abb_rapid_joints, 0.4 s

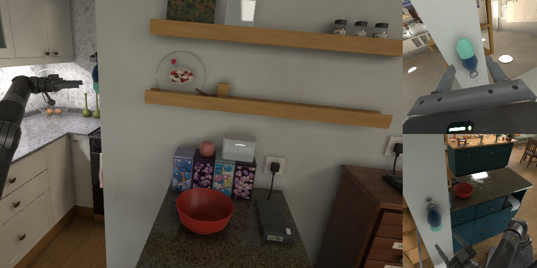R joints -42 29 39 57 -114 100 80, 517 446 382, 89 -45 8, 45 89 1, 73. Camera 192 -809 587, 63 71 -32, 77 -64 9
MoveAbsJ [-42.4,29.0,38.9,56.9,-114.4,100.2,80.3], vmax, fine, tool0;
g_MoveTo 73.0;

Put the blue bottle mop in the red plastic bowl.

MoveAbsJ [-40.8,28.6,38.6,56.4,-113.9,98.2,79.8], vmax, fine, tool0;
